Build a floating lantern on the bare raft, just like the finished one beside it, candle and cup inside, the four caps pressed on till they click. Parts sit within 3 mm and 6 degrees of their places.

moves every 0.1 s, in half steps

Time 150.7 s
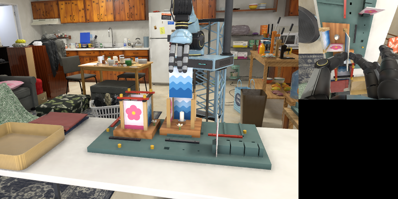C516 R534546543496599489477488403000t500488674i530599675m500507677r470595676e542419650

R500506500
hold
hold
hold
hold
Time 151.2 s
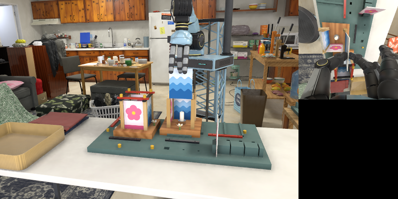C516 R534547543496599488477488403000t500488674i530599675m500507677r470595676e542419650

R498506501
R498512501500498497500
R500512500
R500506500500500500500
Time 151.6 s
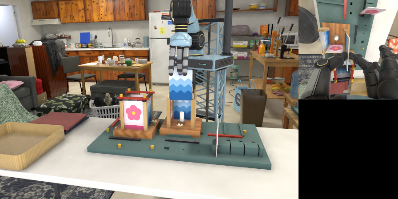C516 R534549543497599489477488403000t500488674i530599675m500507677r470595676e541420649

hold
hold
hold
hold
hold
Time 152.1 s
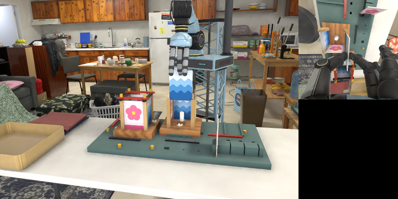C516 R534549543497599489477488403000t500488674i530599675m500507677r470595676e541420649

R500508500
R500518500
R500528500e487510489
R500538500
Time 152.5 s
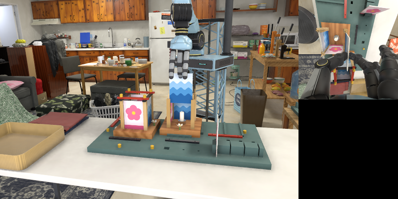C516 R534553543497599489477488403000t500488674i530599675m500507677r470595676e540421648

R498550501
R500560500
R501564502
R501564502
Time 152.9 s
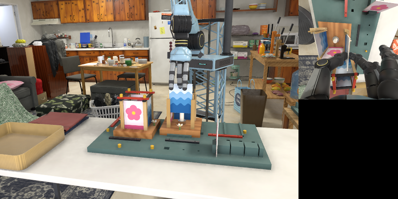C516 R534567543497599489477489403000t500488674i530599675m500507677r470595676e538425642

R501562502
R498560501
R498554501
R500546500
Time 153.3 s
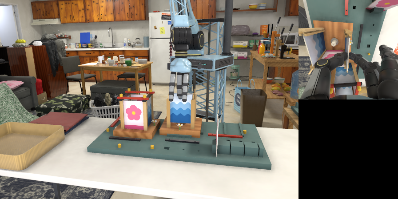C516 R534580543497599489477489403000t500488674i530599675m500507677r470595676e536431635

R501534502
R500524500
R500516503
R500510500t500517492m500473485
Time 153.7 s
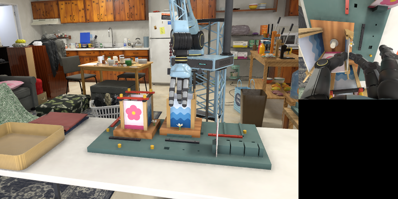C516 R534585543497599489477488403000t500488674i530599675m500507677r470595676e536434632

Rt500506498m500490496
R500500500t500499500m500500501
Rm500501500
Rt500499499
Rm500500499
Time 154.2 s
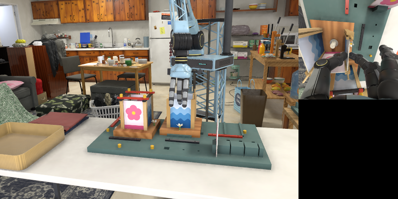C516 R534585543497599489477488403001t500486675i530599675m500510678r470595676e536434632

Rt500497500m500502499
Rt500492501i500509495m500508500r500510495
Rt500490501i500514491m500510500r500519489
Rt500494501i500518488m500507501r500520488
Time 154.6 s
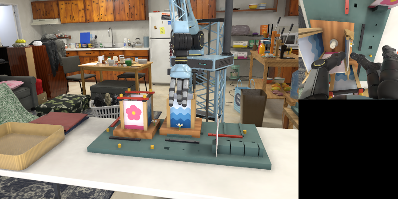C516 R534585543497599489477488403016t500479675i530608670m500517677r470607669e536434632

Rt500498501i500517488r500518488
Rt500501500i500512490r500513491
Rt500501500i500507494r500508494
Ri500504496r500504496
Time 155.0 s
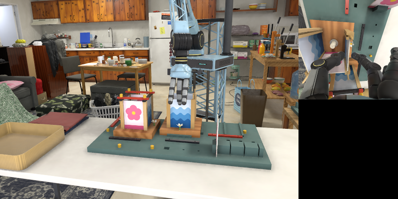C516 R534585543497599489477488403018t500478676i530622659m500519678r470623658e536434632

hold
R500498500t500498500m500502500
R500486500
R500474500i500501500m500502500
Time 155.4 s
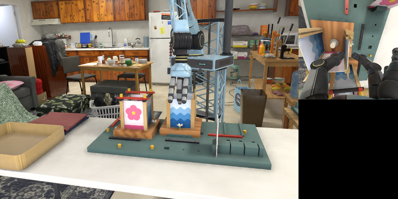C516 R534583543497599488477488403021t500477676i530624657m500521678r470624657e536433632

R501466494500504500500r500501500
R502462486500510500500
R504462468500522500500
R509464447500536500500
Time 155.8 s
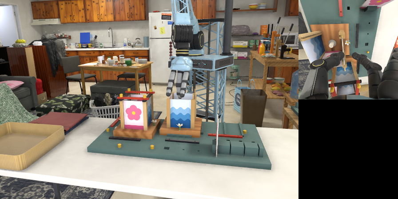C516 R535576539496599488469488406022t500476676i530625657m500521678r470625656e539431634

R517474428502550499500
R524482416500560500500
R530490415500566500500e551540441
R539494418500568500500e553546440
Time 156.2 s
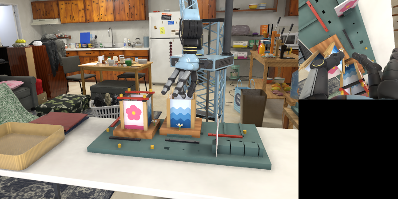C516 R540572520493599493427490433022t500476676i530625657m500521678r470625657e549437623

R547502422501568502500e560552440
R554508424500566503500
R561512431498566501500
R566514438498566501500
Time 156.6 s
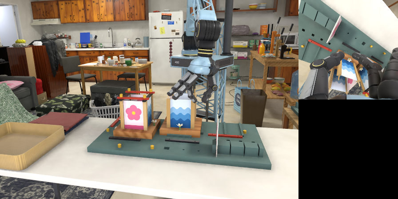C516 R552573504490599498403490478022t500476676i530625657m500521678r470625657e562450610

R567516446498562501500
R566520455498556501500
R554520466500544500500
R541522478500532500500
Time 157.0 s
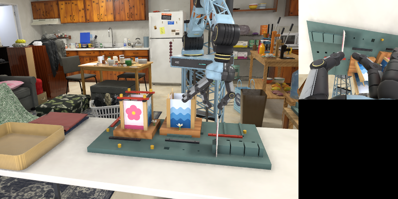C516 R565578495490599502402490517022t500476676i530625657m500521678r470625657e574462601

R523522488497518500500
R514520495497508500500
R503518500
R498518501
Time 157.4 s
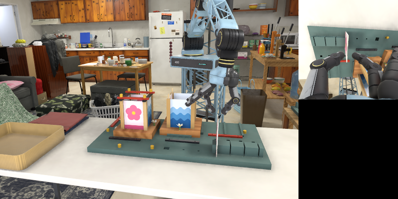C516 R568582494490599502403490523022t500476676i530625657m500521678r470625657e576466598

R497512500
hold
R500502500
hold
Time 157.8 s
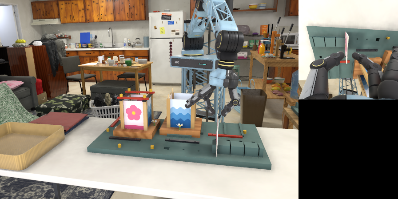C516 R568584494490599502403490523022t500476676i530625657m500521678r470625657e576467598

hold
R498498501
hold
hold
hold
R498498501
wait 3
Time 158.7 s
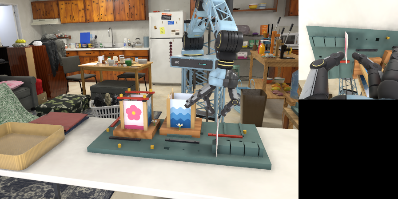C516 R568583494490599502403490523022t500476676i530625657m500521678r470625657e576467598

R500506500
R500514500
R500528500
R500536500t500501500m500498500
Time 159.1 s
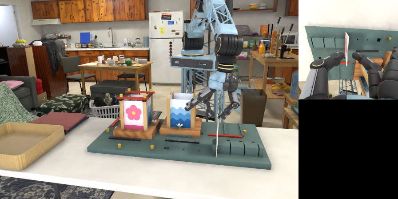C516 R568588494490599502403490523022t500476676i530625657m500521678r470625657e576469597

R500532500t500501500m500499500
R500522500t500505498i500498501m500491497r500499501
R498512501500500500500t500501500i500499500m500499500r500500499
R498508501i500501499m500499500
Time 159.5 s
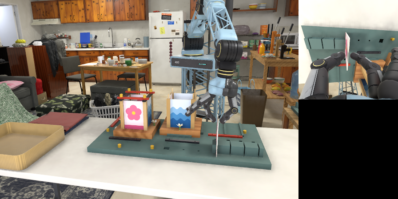C516 R568592494490599502403490523015t500479675i530623658m500517677r470623659e576472596

Rt500506498i500498502m500491497r500498501
Rt500500501i500501499m500500501r500503497
Rt500503501m500500501
Rt500502501m500500502
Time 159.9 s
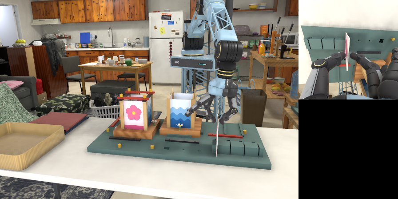C516 R568592494490599502403490523012t500480676i530624657m500515678r470620661e576472596

Rt500504501i500501499m500497501
Rt500505500m500495500
Rt500505500m500495500
Rt500505500m500495500
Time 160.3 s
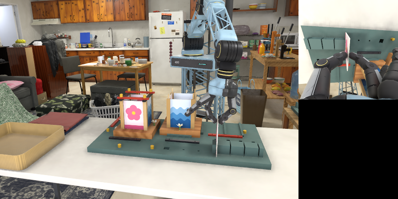C516 R568592494490599502403490523002t500486676i530624657m500511678r470620661e576472596

R501498502t500505500m500496500
R501494502t500504498i500500501m500493497r500504496
R500490500t500513493i500497503m500478488r500501499
R498478501t500522488i500493506m500465479r500497502
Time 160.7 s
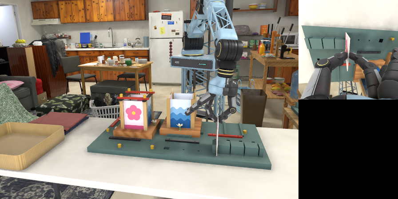C516 R568591494490599502403490523000t500488675i530623658m500508678r470619662e576471596

R498468501t500524487i500493506m500463477r500494505
R500462500t500524487i500492506r500494505
R500460500i500492506r500496503
R500466500i500492506r500496502
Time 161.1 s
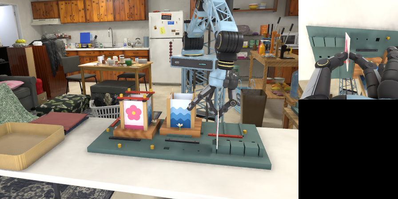C516 R568583494490599502403490523000t500488675i530614666m500508677r470611668e576467598

R500472500i500492505r500497502
R500482500i500492505r500498502
R498490501i500492505r500495503
R498496501i500492505r500497502
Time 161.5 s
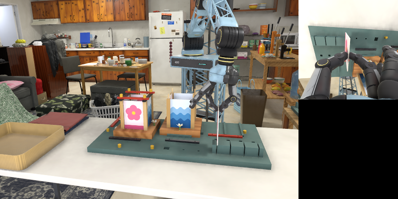C516 R568580494490599502403490523000t500488675i530604672m500508677r470605672e576465599

Ri500492504r500499500
hold
hold
R499486506i500497501r500506496
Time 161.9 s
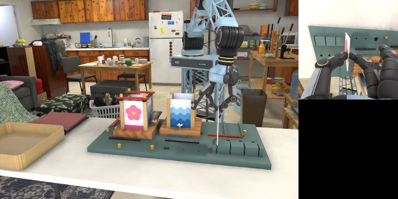C516 R568580494490599502403490523000t500488675i530597675m500508677r470601674e576465599

R498472514
R492458530
R486450549
R480440568e485418555
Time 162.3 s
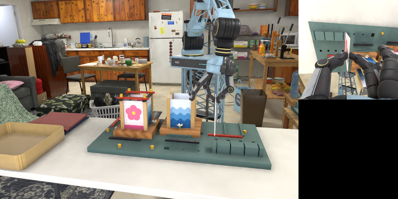C516 R566570502490599502403490523000t500488675i530595676m500508677r470603674e576456605

R478432582e485410565
R477428588e488410573
R478430590503500500500
R477432591
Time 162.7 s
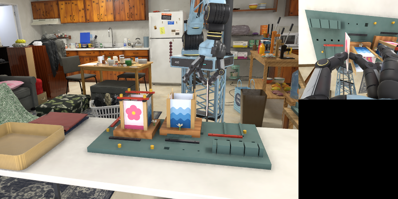C516 R561555521490599502403490523000t500488675i530595676m500508677r470603673e573436621

R475434592
R475438592
R477446591
R479458584504500502500
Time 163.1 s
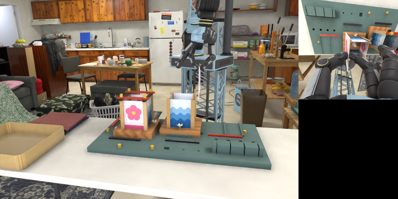C516 R556543541489599502403489523000t500488675i530595676m500508677r470603673e572420639

R481470576
R486484559
R489494543
R493500525
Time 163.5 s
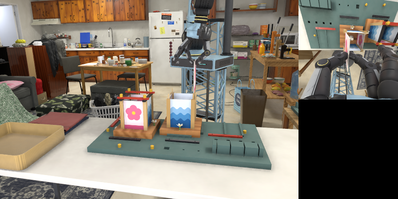C516 R553540553489599503403488523000t500488675i530595676m500508677r470603673e572414650

R495502511
R498502504
hold
hold
hold
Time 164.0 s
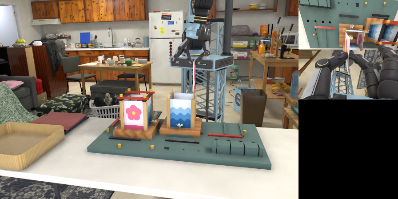C516 R553540554489599503403488523000t500488675i530595676m500508677r470603673e572413651

hold
R500508500
R501516502
R501526502
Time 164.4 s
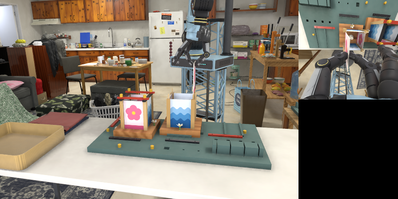C516 R553542554489599503403488523000t500488675i530595676m500508677r470603673e572414650

R501530502498500501500
R500524500
R500514500
hold
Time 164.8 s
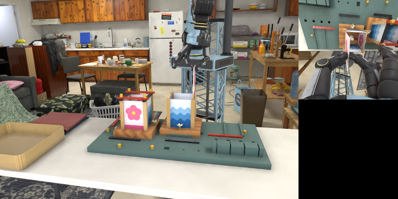C516 R553547554488599503403488523000t500488675i530595676m500508677r470603673e572415648

hold
hold
R498500501
R498502501
R498508501
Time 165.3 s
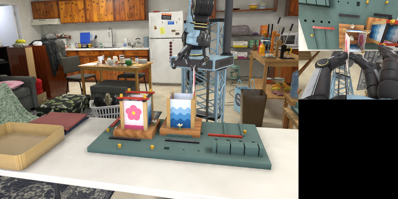C516 R553547554488599503403488523000t500488675i530595676m500508677r470603673e572415648

R500512500
R500512500
hold
R500506500
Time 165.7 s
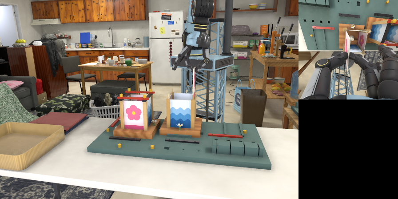C516 R553549554488599502403488523000t500489675i530595676m500508677r470603673e572415647

hold
R500506500500500497500
hold
hold
R499494498
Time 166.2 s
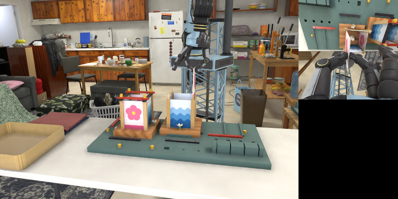C516 R553549554489599502403489523000t500489675i530595676m500508677r470603673e571415648

R499484498
hold
R498494501
R500498500
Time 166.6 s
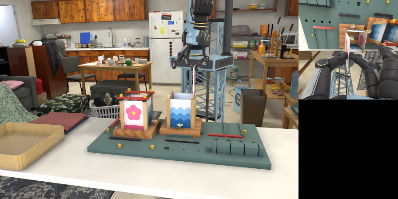C516 R553547554489599503403489523000t500489675i530595676m500508677r470603673e571415649

hold
hold
R500500500
hold
R500502500
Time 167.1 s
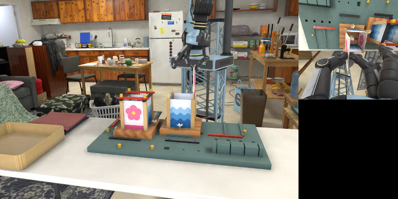C516 R553547554489599503403489523000t500489675i530595676m500508677r470603673e571415648

hold
R500500500
hold
hold
R500502500501500502500
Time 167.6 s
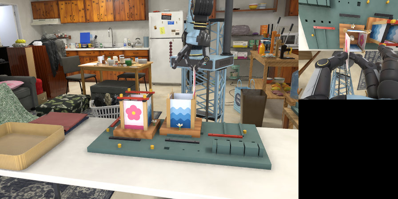C516 R553547554489599503403489523000t500489675i530595676m500508677r470603673e571415648

hold
R502502499
R500500500
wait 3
R500502500
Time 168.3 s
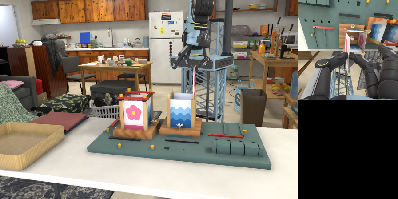C516 R553547554489599503403488523000t500489675i530595676m500508677r470603673e572415648

R500506500
R498512501
R498510501
R500506500
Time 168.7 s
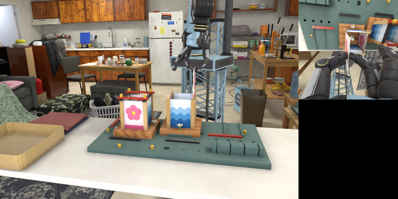C516 R553549554489599503403488523000t500489675i530595676m500508677r470603673e572416647

R500502500
hold
hold
R498508501
R500516500
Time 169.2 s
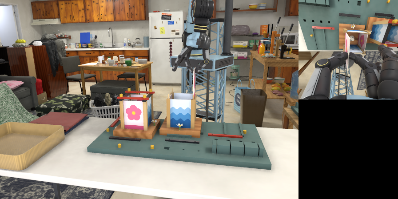C516 R553550554489599503403488523000t500489675i530595676m500508677r470603673e572416646

R500528500
R500538500
R500552503
R500560500
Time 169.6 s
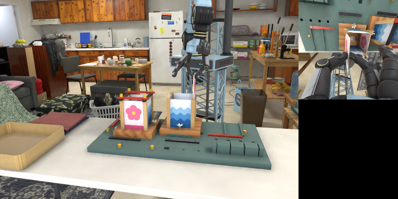C516 R553559554489599503403488522000t500489675i530595676m500508677r470603673e571419642

R500562500
R500562500
R500564503
R498562501
